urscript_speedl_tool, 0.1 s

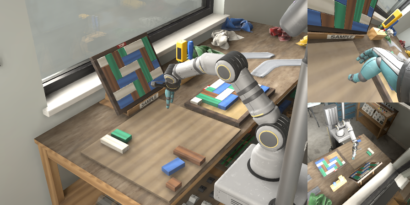R 37 885 1443, -12 99 -8, 16 10 98, 49, tips 13 9 104, 18 69 105, 3 70 105. Base. Camera 959, -2 52 85, 100 3 0

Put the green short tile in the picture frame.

speedl(in_tool([0.130, -0.119, 0.025, -0.23, 0.08, 0.65]), a=5)
rq_move(102)
set_thumb([0.000, 0.000, 0.000])
set_index([0.000, 0.000, 0.000])
set_middle([0.000, 0.000, 0.000])
set_base([0.000, 0.000, 0.00])
